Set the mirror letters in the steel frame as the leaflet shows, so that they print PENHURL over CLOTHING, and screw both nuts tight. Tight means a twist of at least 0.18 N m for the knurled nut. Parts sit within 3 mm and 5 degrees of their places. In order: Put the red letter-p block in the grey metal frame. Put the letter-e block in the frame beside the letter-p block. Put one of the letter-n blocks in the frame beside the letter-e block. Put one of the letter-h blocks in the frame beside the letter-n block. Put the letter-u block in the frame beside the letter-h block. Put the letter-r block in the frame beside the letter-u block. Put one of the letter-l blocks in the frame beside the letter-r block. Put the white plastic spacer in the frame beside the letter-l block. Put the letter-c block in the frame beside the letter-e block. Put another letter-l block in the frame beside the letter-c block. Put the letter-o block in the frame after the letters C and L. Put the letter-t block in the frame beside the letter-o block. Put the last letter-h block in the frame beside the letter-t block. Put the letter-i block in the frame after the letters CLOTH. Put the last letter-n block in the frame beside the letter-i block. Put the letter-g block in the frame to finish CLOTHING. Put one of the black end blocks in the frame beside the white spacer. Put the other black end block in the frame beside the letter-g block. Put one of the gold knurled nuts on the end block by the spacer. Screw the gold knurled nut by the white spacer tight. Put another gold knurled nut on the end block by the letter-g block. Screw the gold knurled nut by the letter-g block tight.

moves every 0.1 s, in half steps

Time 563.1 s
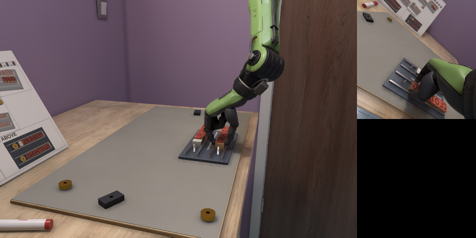C517 R527573430506600505405504532009t516529624i516563625m507544563r490543556e562465463

hold
R503500503
hold
R501500502
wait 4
Rt502511497i501490497
Rt500501500i500499500
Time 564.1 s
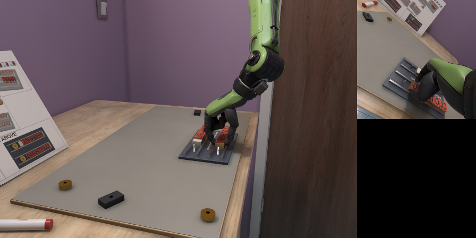C517 R527573431506600505405504532009t517529624i516563625m507544563r490543556e562465464

Rt500499500i500501500
Rt500497500i500503500
Rt499497500i500503500
Rt499497500i500504500
Ri500504500m500500502r500499502
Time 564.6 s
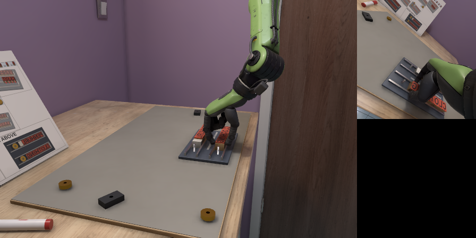C517 R527573431506600505405504532015t516525624i516567625m507544563r490543556e562465464

Rm500499506r500499505
Ri499502500m500498507r500497506
Rt499499500m500499507r500498506
R499494498m499500505r500499505
R499482498m499501504
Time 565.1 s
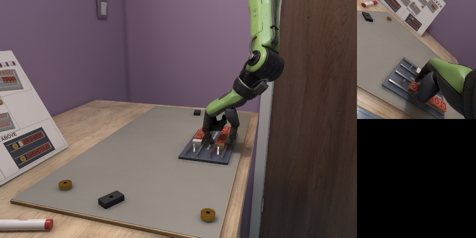C517 R527573431506600505405504532018t515524624i515570625m507543572r490540563e562465464

R493470489501502504500r500501502
R482462472501506512500
R467460453501512518500r500500501
R451462434500518525500
R441470427500522525500
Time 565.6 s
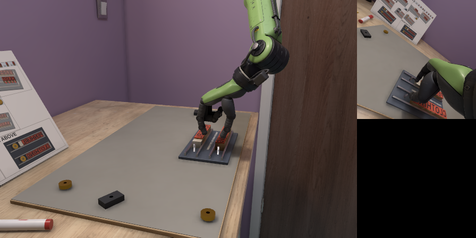C517 R521564422494600505408492539018t515523624i515571625m506543574r490540566e557464460

R433476429498526523500
R426484433495528520500
R420494434492526515500
R417502435490522511500
R417504437493516504500
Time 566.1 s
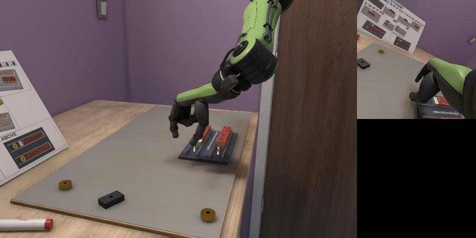C517 R501561404480598504422482559018t515523624i515571625m506543574r490540566e559484447

R420502434496512499500
R423498429499508496500
R425494427498508492500
R428492424494508491500
R435490426490510492500
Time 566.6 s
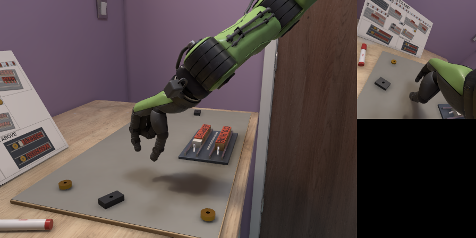C517 R482561385486599502427488567018t515523624i515571625m506543574r490540566e554496422

R443492434488510495500
R457500449488508495500
R476516471491502496500
R493524488493500498500
R499520498496498499500
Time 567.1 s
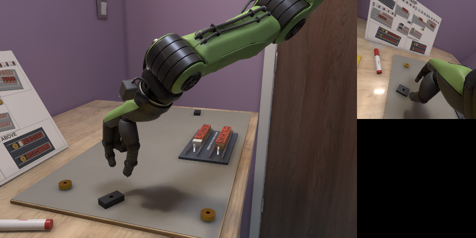C517 R473563374491599495430497571018t515523624i515571625m506543574r490540566e550496406

R500512500
hold
hold
hold
hold
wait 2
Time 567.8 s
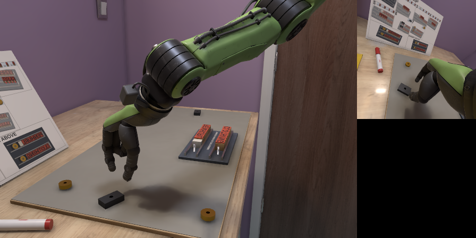C517 R473565374491599494429498571018t515523624i515571625m506543574r490540566e550497405

R491510496498500499500
R481522491495498497500
R478530489495498495500
R483530492495498495500
R491526496495500497500
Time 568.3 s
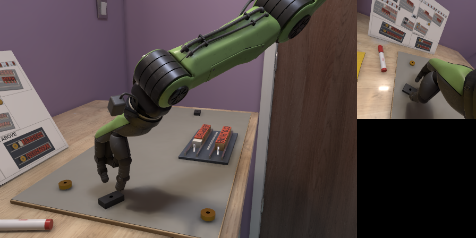C517 R469571372494599490429503570018t515523624i515571625m506543574r490540566e549495398

R498524499495500497500t500503500i500496500
R501526502495500497500t500504500i500495500
R500526500t500504500i500495500
R500518500498500499500t500504500i500495500
Rt500503500i500495500
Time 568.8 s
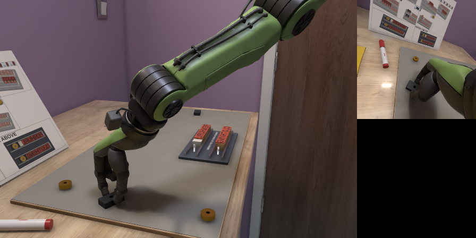C517 R469577372496599486429507570012t515527624i515566626m506544574r490540566e548494392

Rt500498500i500494500
Rt500503499i500495498
R501500502t501512497i502488496m500500498r500501498
Rt502521494i503484494m500500497r500500497
R500498500t502521494i503483494
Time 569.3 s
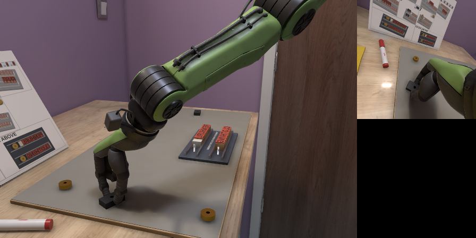C517 R469577372496599486429507570010t515528624i516562625m506544572r490541564e548494392

R500492500t502521494i503482494m500500497r500500497
R500482500502500501500m500500497r500500497
R500468500505500503500i502482493m500500497
R499454504506500507500t502519494i502481493m500500497r500500497
R498452525504502515500
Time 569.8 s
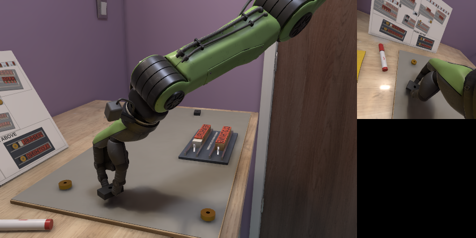C517 R468571372494599489429503570009t515529624i515563625m506544568r490540560e548495397

R503456549502502522500m500500497r500501497
R514464567500498525500
R527470571500494525500m500500497r500501498
R546478571503486518500
R561484566509480510500
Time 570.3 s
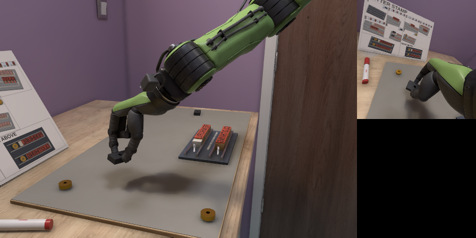C517 R471562386475596490428489568009t515529624i516563625m506544564r490541557e552493426

R574490567515476502500t503519494m500501499r500501499
R581492570520472497500
R582496573521472494500
R578498574520472490500
R572504574513474488500
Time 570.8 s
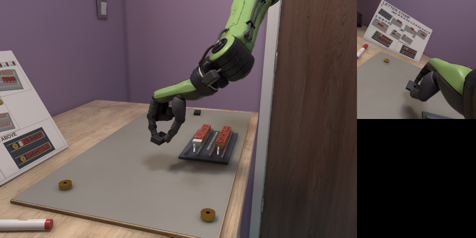C517 R492559407477597500413480545009t516529624i516563625m506545563r490543556e553475450

R569508571507478486500
R567518573499482480500
R565526572493488475500
R547532560489492474500
R527532540488494478500
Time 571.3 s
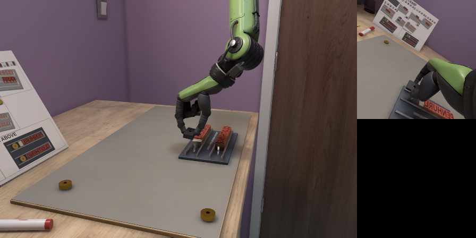C517 R508563424495600495405496532009t516529624i516563625m506545563r490543556e547454455

R513528526490496484500
R506520515491496488500
R502512508492498494500
R501506502495500497500
R500502500
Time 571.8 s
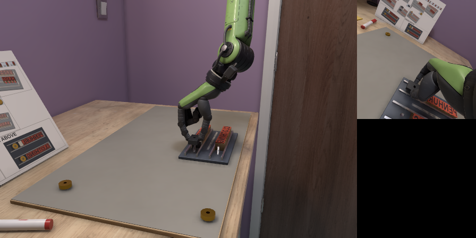C517 R510568427504599487405508530009t516529624i516563625m506545563r490543556e548454456

R500500500
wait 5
R502498499
hold
R500498500
hold
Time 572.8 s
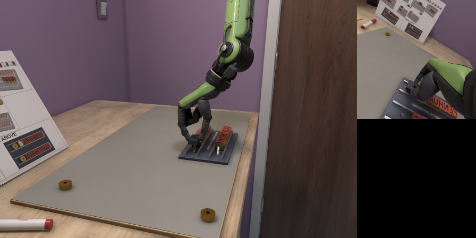C517 R510568427504599487405508530009t516529624i516563625m506545563r490543556e548454456

hold
R501502502
R501504502501502502500
R502506501
R502506499
